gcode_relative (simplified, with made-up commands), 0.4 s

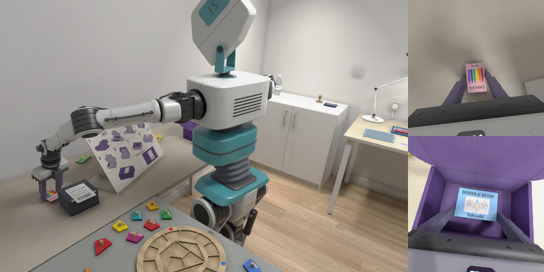R 526 -337 21, 43 6 -90, 14 -99 0, 128. L 445 635 18, 26 10 -96, 35 -94 0, 57. Base. Camera -685 795 734, 67 -62 -40, -66 -75 4

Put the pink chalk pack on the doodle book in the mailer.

T1 G91 G1 X0.0 Y0.0 Z9.0
T2 G91 G1 X0.4 Y-0.6 Z9.3 A0.0 B0.0 C0.0 S52.5
